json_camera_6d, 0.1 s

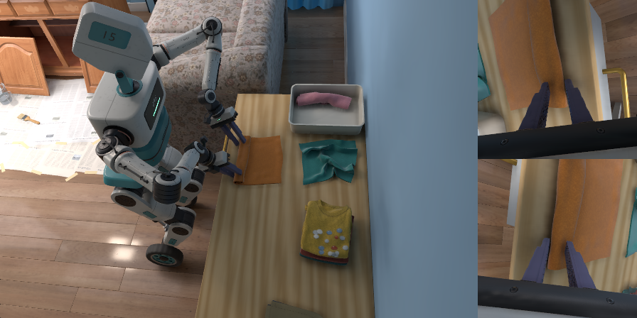R -14 60 1803, 61 35 71, 79 -26 -55, 29. L 5 -80 1905, 54 71 45, -79 26 55, 29. Base. Camera 1493, -11 -60 -79
{"right": {"position": [-0.014, 0.060, 1.803], "rotation": [0.002, -0.900, 0.437, 0.794, -0.264, -0.547], "gripper": 0.029}, "left": {"position": [0.005, -0.080, 1.905], "rotation": [-0.269, 0.660, -0.702, -0.795, 0.259, 0.549], "gripper": 0.029}, "base": [0.000, 0.000, 0.000]}

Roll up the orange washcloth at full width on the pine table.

{"right": {"position": [-0.015, 0.060, 1.803], "rotation": [0.000, -0.903, 0.430, 0.791, -0.263, -0.552], "gripper": 0.017}, "left": {"position": [0.005, -0.080, 1.906], "rotation": [-0.268, 0.659, -0.703, -0.796, 0.260, 0.547], "gripper": 0.019}, "base": [0.000, 0.000, 0.000]}
